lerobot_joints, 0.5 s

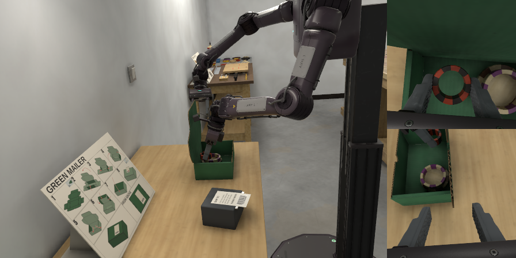R joints 81 42 -117 65 -35 41 35, 561 -198 198, -2 64 -77, 100 2 0, 55. L joints 19 16 -48 81 -20 -66 69, 509 54 89, 37 2 -93, 2 -100 -1, 48. Torso joints 930. Base. Camera 301 1274 639, 19 -92 -33, -98 -16 -11
{"right_j1.pos": 80.5, "right_j2.pos": 41.7, "right_j3.pos": -116.8, "right_j4.pos": 65.3, "right_j5.pos": -34.8, "right_j6.pos": 41.2, "right_j7.pos": 35.3, "right_grip.pos": 50, "left_j1.pos": 18.8, "left_j2.pos": 16.5, "left_j3.pos": -48.0, "left_j4.pos": 81.0, "left_j5.pos": -19.8, "left_j6.pos": -65.9, "left_j7.pos": 68.7, "left_grip.pos": 44, "t1.pos": 930.1, "forward.pos": 0.0, "left.pos": 0.0, "turn_left.pos": 0.0}

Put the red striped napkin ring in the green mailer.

{"right_j1.pos": 80.6, "right_j2.pos": 41.8, "right_j3.pos": -116.8, "right_j4.pos": 65.5, "right_j5.pos": -34.8, "right_j6.pos": 41.2, "right_j7.pos": 35.3, "right_grip.pos": 50, "left_j1.pos": 21.4, "left_j2.pos": 14.6, "left_j3.pos": -55.3, "left_j4.pos": 68.0, "left_j5.pos": -13.4, "left_j6.pos": -55.2, "left_j7.pos": 68.7, "left_grip.pos": 58, "t1.pos": 929.7, "forward.pos": 0.0, "left.pos": 0.1, "turn_left.pos": 0.0}
